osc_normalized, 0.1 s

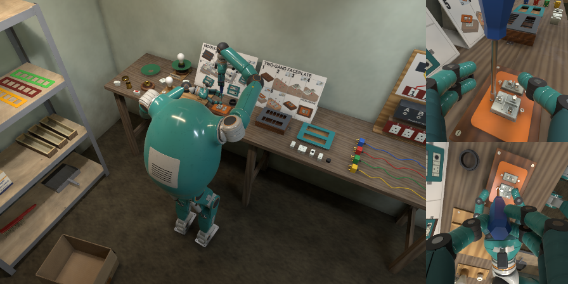R 500 65 1042, 0 1 -100, -92 -38 0, 15, tips 0 -16 145, 12 16 146, -12 15 146. L 491 68 914, 37 -87 -33, -92 -39 -1, 50, tips 0 34 145, 12 -33 147, -12 -34 147. Base. Camera -874 -666 2171, 59 34 -73, 50 -87 0

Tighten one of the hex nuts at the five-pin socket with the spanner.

[-0.004, 0.000, -0.003, -0.001, -0.005, 0.274, 0.99, 0.000, 0.000, 0.000, 0.000, 0.000, 0.000, 0.000, 0.000, 0.000, 0.000, 0.000, 0.000, 0.000, 0.000, 0.000, 0.20, 0.000, 0.000, 0.000, 0.000, 0.000, 0.000, 0.000, 0.000, 0.000, 0.000, 0.000, 0.000]
